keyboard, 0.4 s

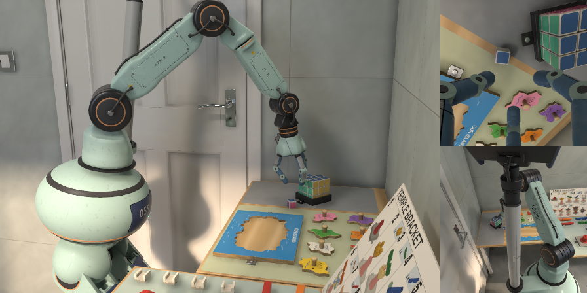R 238 450 1379, 17 98 4, 97 -16 -20, 52, tips 0 -34 147, 30 18 147, -29 17 147. Base. Camera 1277, 0 24 97, 100 2 0

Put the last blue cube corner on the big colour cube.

> a13 f43 s5 k1 e9 j9 x1
